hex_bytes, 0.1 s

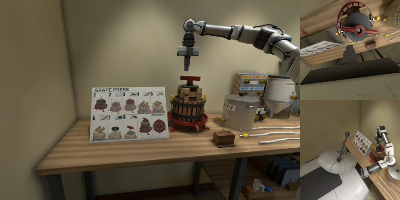R 213 34 826, 0 100 1, 100 0 3, 0. Base. Camera 407, 0 26 97, 100 -1 0

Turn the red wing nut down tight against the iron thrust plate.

72B853781800800800A2E7FB800801
